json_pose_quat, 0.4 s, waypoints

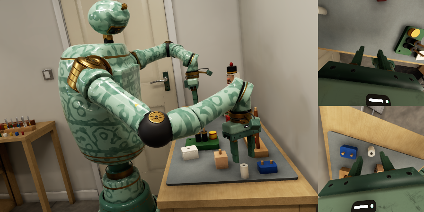R 524 -222 884, 0 0 -100, -86 -51 0, 50. L 375 248 969, 0 -1 -100, -4 -100 1, 40. Base. Camera 426 -958 1255, -19 95 -23, 97 16 -15
{"right": {"position": [0.524, -0.222, 0.884], "rotation": [0.000, 0.868, -0.497, -0.002], "gripper": 0.050}, "left": {"position": [0.375, 0.248, 0.969], "rotation": [0.003, 1.000, -0.018, 0.000], "gripper": 0.040}, "base": [0.000, 0.000, 0.000]}

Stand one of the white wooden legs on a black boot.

{"right": {"position": [0.523, -0.223, 0.841], "rotation": [-0.001, 0.867, -0.498, 0.000]}, "left": {"position": [0.376, 0.248, 0.969], "rotation": [0.001, 1.000, -0.018, 0.000]}}
